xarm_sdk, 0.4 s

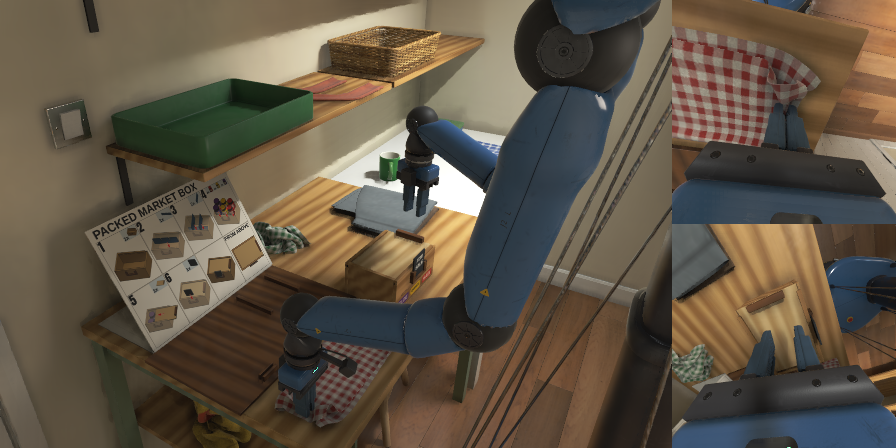R 437 -319 206, 0 0 -100, -96 28 0, 30. L 423 211 14, 0 0 -100, 1 100 0, 6. Base. Camera 6 806 815, 44 -75 -48, -86 -51 0
right.set_servo_cartesian([437.4, -318.8, 206.4, -180.0, 0.2, -106.2])
right.set_gripper_position(267)
left.set_servo_cartesian([422.8, 211.0, 14.1, -180.0, 0.1, 179.4])
left.set_gripper_position(58)
base.move(0.0, 0.0, 0.0)

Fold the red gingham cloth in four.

right.set_servo_cartesian([437.7, -318.6, 206.3, -180.0, 0.2, -106.2])
left.set_servo_cartesian([421.4, 208.1, 10.7, -180.0, 0.1, 179.3])
left.set_gripper_position(15)
base.move(0.0, -0.2, 0.0)
